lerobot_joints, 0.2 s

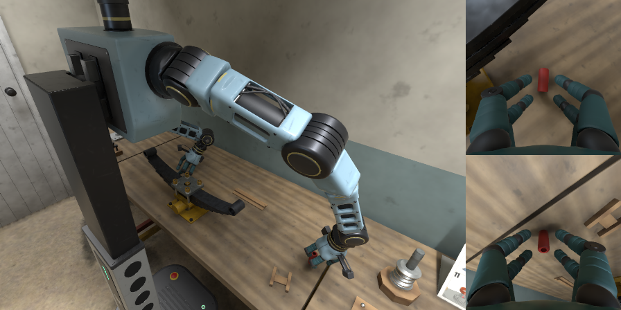R joints 38 74 -102 62 -31 31 -19, 304 -530 64, 16 24 -96, -82 57 1, 35, tips 19 -26 131, 19 26 131, -19 26 131, -19 -26 131. L joints 26 13 -61 61 -144 102 97, 303 171 58, -48 34 -81, 58 81 0, 33, tips 19 24 131, 19 -25 131, -19 -25 131, -19 25 131. Torso joints 930. Base. Camera -245 -627 740, 64 56 -52, 66 -75 2
{"right_j1.pos": 38.2, "right_j2.pos": 73.7, "right_j3.pos": -101.9, "right_j4.pos": 62.0, "right_j5.pos": -30.8, "right_j6.pos": 31.4, "right_j7.pos": -19.3, "right_grip.pos": 32, "right_thumb_x.pos": 18.9, "right_thumb_y.pos": -25.9, "right_thumb_z.pos": 131.2, "right_index_x.pos": 18.6, "right_index_y.pos": 25.7, "right_index_z.pos": 131.2, "right_middle_x.pos": -18.6, "right_middle_y.pos": 25.6, "right_middle_z.pos": 131.3, "right_ring_x.pos": -18.6, "right_ring_y.pos": -26.3, "right_ring_z.pos": 130.8, "left_j1.pos": 25.7, "left_j2.pos": 12.9, "left_j3.pos": -60.7, "left_j4.pos": 60.9, "left_j5.pos": -143.9, "left_j6.pos": 102.4, "left_j7.pos": 97.4, "left_grip.pos": 29, "left_thumb_x.pos": 18.6, "left_thumb_y.pos": 24.5, "left_thumb_z.pos": 130.8, "left_index_x.pos": 18.6, "left_index_y.pos": -24.7, "left_index_z.pos": 130.7, "left_middle_x.pos": -18.6, "left_middle_y.pos": -24.6, "left_middle_z.pos": 130.7, "left_ring_x.pos": -18.6, "left_ring_y.pos": 24.7, "left_ring_z.pos": 131.3, "t1.pos": 930.3, "forward.pos": 0.0, "left.pos": 0.0, "turn_left.pos": 0.0}

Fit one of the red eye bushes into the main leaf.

{"right_j1.pos": 38.2, "right_j2.pos": 73.8, "right_j3.pos": -101.9, "right_j4.pos": 62.0, "right_j5.pos": -30.8, "right_j6.pos": 31.5, "right_j7.pos": -19.3, "right_grip.pos": 31, "right_thumb_x.pos": 18.9, "right_thumb_y.pos": -26.0, "right_thumb_z.pos": 131.1, "right_index_x.pos": 18.6, "right_index_y.pos": 25.8, "right_index_z.pos": 131.1, "right_middle_x.pos": -18.6, "right_middle_y.pos": 25.7, "right_middle_z.pos": 131.3, "right_ring_x.pos": -18.6, "right_ring_y.pos": -26.4, "right_ring_z.pos": 130.8, "left_j1.pos": 26.1, "left_j2.pos": 13.0, "left_j3.pos": -61.6, "left_j4.pos": 60.4, "left_j5.pos": -143.1, "left_j6.pos": 101.3, "left_j7.pos": 97.7, "left_grip.pos": 30, "left_thumb_x.pos": 18.6, "left_thumb_y.pos": 24.6, "left_thumb_z.pos": 130.8, "left_index_x.pos": 18.6, "left_index_y.pos": -24.9, "left_index_z.pos": 130.8, "left_middle_x.pos": -18.6, "left_middle_y.pos": -24.9, "left_middle_z.pos": 130.8, "left_ring_x.pos": -18.6, "left_ring_y.pos": 24.6, "left_ring_z.pos": 130.8, "t1.pos": 929.8, "forward.pos": 0.1, "left.pos": 0.1, "turn_left.pos": 0.0}
